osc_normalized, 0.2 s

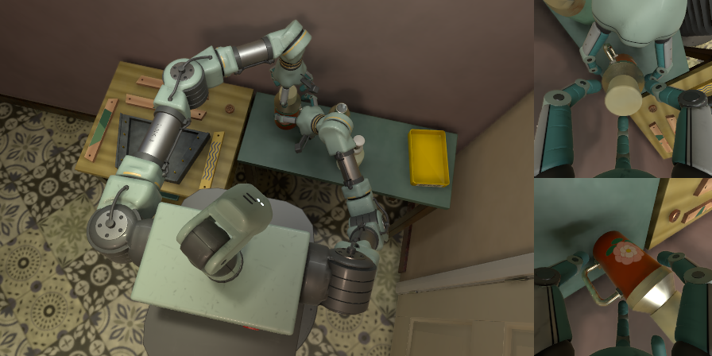R 560 -49 90, 46 52 -72, 49 53 70, 107, tips 0 -61 147, 53 31 146, -53 31 146. L 586 -19 184, 0 0 -100, -100 5 0, 70, tips 0 43 146, 37 -22 147, -37 -22 147. Base. Camera -32 -98 1238, 30 8 -95, 20 -98 -1

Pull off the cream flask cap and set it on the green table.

[0.046, 0.056, -0.060, -0.008, -0.001, 0.001, -0.50, 0.000, 0.000, 0.000, 0.000, 0.000, 0.000, 0.000, 0.000, 0.000, -0.001, 0.002, -0.022, 0.000, 0.000, 0.000, 0.00, 0.000, 0.000, 0.000, 0.000, 0.000, 0.000, 0.000, 0.000, 0.000, 0.000, 0.000, 0.000]
